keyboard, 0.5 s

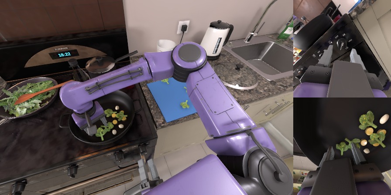R -208 484 242, 0 100 0, 76 0 65, 55. L -2 597 131, -28 0 96, 62 77 18, 56. Base. Head -26 50. Camera 1445, 0 77 64, 100 0 0

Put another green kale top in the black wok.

R> d47 r44 w50 e2 z6
